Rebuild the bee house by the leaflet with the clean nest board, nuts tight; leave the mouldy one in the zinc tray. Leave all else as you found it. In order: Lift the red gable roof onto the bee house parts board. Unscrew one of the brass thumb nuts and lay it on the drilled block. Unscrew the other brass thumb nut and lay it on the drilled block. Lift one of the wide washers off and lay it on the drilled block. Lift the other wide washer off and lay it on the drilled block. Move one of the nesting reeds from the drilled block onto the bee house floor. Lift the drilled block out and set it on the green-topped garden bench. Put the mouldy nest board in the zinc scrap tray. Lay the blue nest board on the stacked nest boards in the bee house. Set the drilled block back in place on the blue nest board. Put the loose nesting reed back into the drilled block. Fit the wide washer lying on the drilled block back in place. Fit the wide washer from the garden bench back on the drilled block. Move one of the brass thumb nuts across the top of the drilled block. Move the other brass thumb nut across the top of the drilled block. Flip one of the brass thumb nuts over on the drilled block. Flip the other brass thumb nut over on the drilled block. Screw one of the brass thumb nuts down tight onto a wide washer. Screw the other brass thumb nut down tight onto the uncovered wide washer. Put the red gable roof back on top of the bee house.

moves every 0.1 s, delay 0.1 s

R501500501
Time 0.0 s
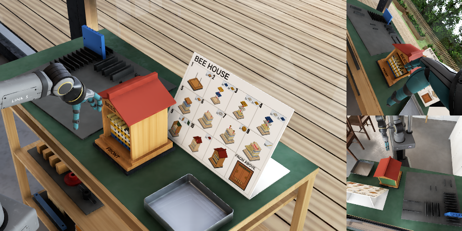C538 R446717531500600500547500588081t513490603i518589604m503590605e378667456

hold
R501499502499502501500
R500497505498505502500
R500494509497510503500e501496511
R500492514496514504500e502495515
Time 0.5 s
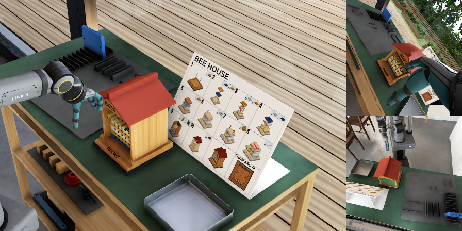C538 R446717532499600499550502587081t513490603i518589604m503590605e378666457

R500490518495518505500e503494520
R500489522495522505500e502493526
R499488527496526504500e502494530
R499488532497530503500e503494533
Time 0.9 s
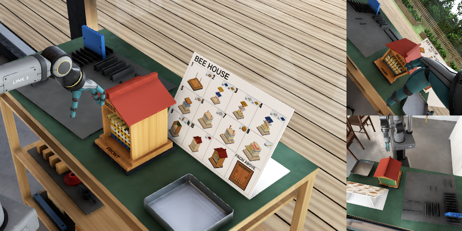C538 R446713538492600494568510573081t513490603i518589604m503590605e379664463

R498489537499534502500
R497490541500536500500
R496491544503537498500
R495493546506537496500
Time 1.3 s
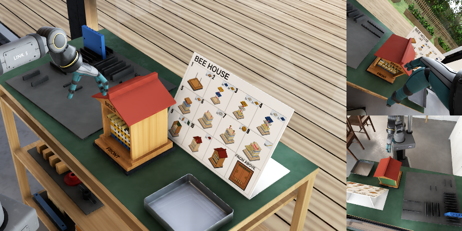C538 R445709551488599496591512540081t513490603i518589604m503590605e380663476

R495495546509537495500
R494497545511536493500
R494498543513534493500
R494499540514531492500e506508531
